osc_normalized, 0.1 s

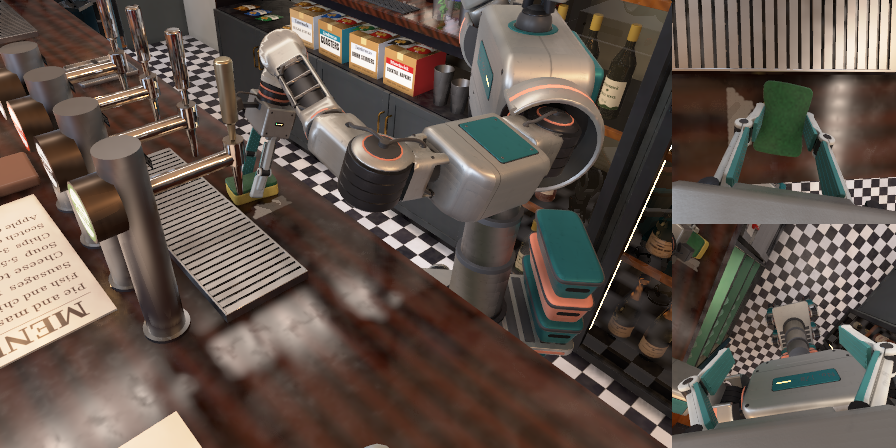R 342 19 351, 0 0 -100, 0 -100 0, 144. L 601 266 28, 28 19 -94, 55 -84 0, 55. Camera 338 1171 649, 8 -78 -62, -100 -10 0

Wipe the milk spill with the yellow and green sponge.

[0.000, 0.000, 0.000, 0.000, 0.000, 0.000, -1.00, 0.000, 0.000, 0.000, 0.000, 0.000, 0.000, 0.25]
